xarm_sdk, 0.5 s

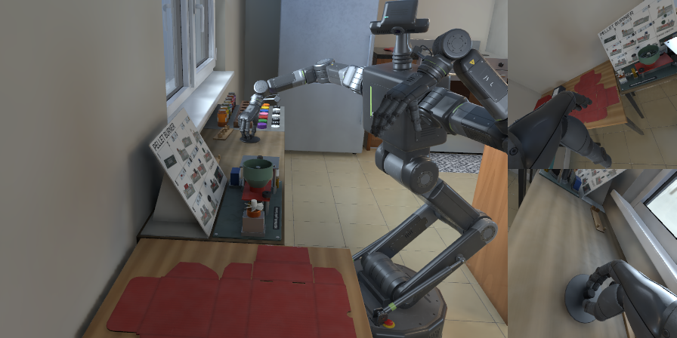R 405 -571 25, 1 0 -100, 80 60 1, 24, tips 15 28 124, 24 67 126, 6 67 125, -10 40 66, -22 39 59. L 327 427 334, 0 0 -100, -100 0 0, 96, tips 15 12 123, 21 -106 124, 4 -106 125, -13 -107 122, -28 -104 102. Base. Camera 962 1341 630, -27 -89 -36, -96 28 2
right.set_servo_cartesian([405.1, -571.3, 25.2, 179.7, 0.1, 126.8])
right.set_gripper_position(212)
right.move_thumb(15.0, 27.6, 124.4)
right.move_index(23.7, 66.5, 125.8)
right.move_middle(6.3, 66.6, 125.1)
right.move_ring(-10.3, 40.3, 65.9)
right.move_little(-21.7, 39.4, 59.5)
left.set_servo_cartesian([326.8, 427.1, 334.3, 180.0, 0.0, -90.0])
left.set_gripper_position(850)
left.move_thumb(15.0, 12.0, 123.1)
left.move_index(21.1, -105.6, 124.2)
left.move_middle(4.0, -106.2, 125.3)
left.move_ring(-12.6, -106.9, 121.5)
left.move_little(-28.2, -104.4, 102.2)
base.move(0.0, 0.0, 0.0)

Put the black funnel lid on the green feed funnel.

right.set_servo_cartesian([404.8, -571.6, 24.0, 179.6, 0.1, 126.8])
right.set_gripper_position(69)
right.move_thumb(15.1, 35.0, 124.4)
right.move_index(23.8, 55.1, 124.9)
right.move_middle(6.3, 57.9, 125.2)
right.move_ring(-10.4, 40.4, 65.9)
right.move_little(-21.4, 39.2, 59.8)
left.set_servo_cartesian([327.0, 427.0, 334.3, 179.9, -0.1, -90.0])
base.move(0.0, 0.1, 0.0)
